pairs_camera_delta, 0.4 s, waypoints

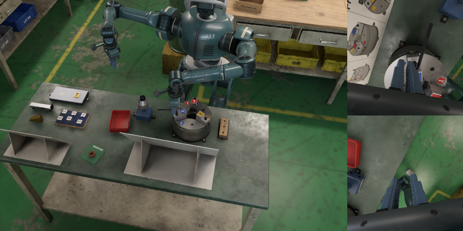R -325 -274 1725, -1 67 75, -50 -65 57, 22. L 2 -21 1529, -4 65 76, 3 -76 65, 6. Base. Camera 1326, 1 -66 -75

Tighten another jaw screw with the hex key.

R: position x=+0 y=+0 z=+0 | L: position x=-21 y=+12 z=+13 rotation rx=-0.1 ry=+0.0 rz=+0.0 grip=-6 | base forward=+0 left=+0 turn_left=+0.0
